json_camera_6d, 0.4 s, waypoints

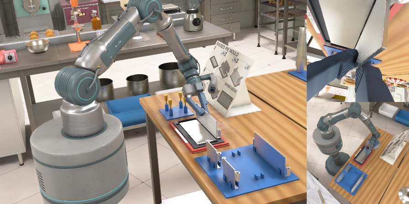R 223 54 1756, 27 89 -38, 95 -19 24, 2. Camera 830, -8 -92 -39
{"arm": {"position": [0.223, 0.054, 1.756], "rotation": [-0.142, 0.425, 0.894, 0.952, -0.189, 0.242], "gripper": 0.002}}

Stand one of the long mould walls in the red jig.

{"arm": {"position": [0.224, 0.064, 1.761], "rotation": [-0.143, 0.425, 0.894, 0.952, -0.190, 0.242], "gripper": 0.000}}
